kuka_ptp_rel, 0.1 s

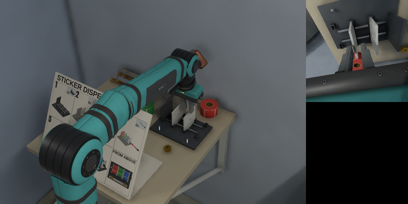R joints 10 0 103 0 68 3, 678 -105 924, 13 -3 -99, 21 98 0, 19. Base. Camera -402 -466 1946, 69 32 -65, 38 -92 -5

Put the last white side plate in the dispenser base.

PTP_REL {A1 -2.06, A2 -0.39, A3 -0.42, A4 0.44, A5 1.53, A6 -2.36}
